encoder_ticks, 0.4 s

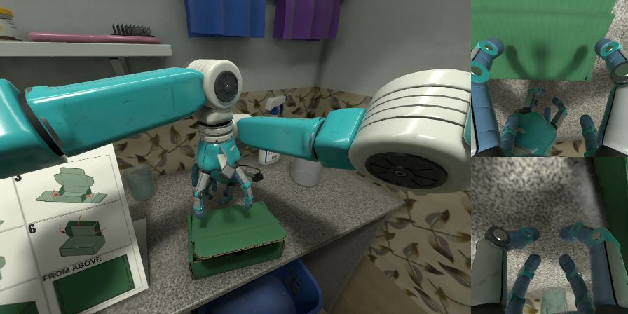R joints 54 2 -36 36 43 -67 -80, 561 -52 47, 11 23 -97, -33 93 18, 35, tips 0 -24 123, 24 0 123, 0 24 123, -24 0 124. L joints 60 -2 -51 61 47 -96 20, 454 -46 149, 0 -1 -100, -75 66 0, 119, tips 0 66 123, 66 0 123, 0 -66 123, -66 0 124. Torso joints 642. Base. Head -12 30. Camera 165 -19 401, 85 -18 -50, -21 -98 0
2663,2069,1643,2454,2540,1282,1142,35,0,-24,123,24,0,123,0,24,123,-24,0,124,2736,2026,1465,2740,2584,959,2274,119,0,66,123,66,0,123,0,-66,123,-66,0,124,642,0,0,2048,1912,2389

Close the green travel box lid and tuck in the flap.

2665,2058,1639,2452,2534,1284,1154,34,0,-24,122,25,0,123,0,25,123,-23,0,124,2735,2027,1465,2741,2585,959,2274,119,0,66,123,66,0,123,0,-66,124,-66,0,124,642,0,0,2048,1912,2389
